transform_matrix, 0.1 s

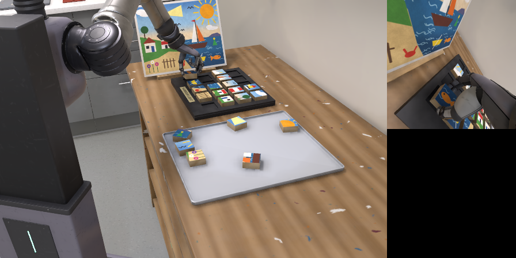R 594 -203 52, -13 2 -99, 51 -86 -9, 39, tips 12 13 104, 20 65 106, 6 65 105, -8 36 47. Base. Camera -721 -599 610, 83 25 -51, 26 -96 -5
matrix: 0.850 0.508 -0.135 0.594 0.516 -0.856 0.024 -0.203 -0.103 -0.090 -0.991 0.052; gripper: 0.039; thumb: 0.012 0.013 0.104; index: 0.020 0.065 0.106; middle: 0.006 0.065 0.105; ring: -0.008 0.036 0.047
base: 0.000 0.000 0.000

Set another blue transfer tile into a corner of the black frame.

matrix: 0.852 0.506 -0.134 0.596 0.514 -0.858 0.022 -0.203 -0.104 -0.088 -0.991 0.041; gripper: 0.025; thumb: 0.013 0.026 0.103; index: 0.019 0.058 0.105; middle: 0.006 0.058 0.103; ring: -0.008 0.035 0.048
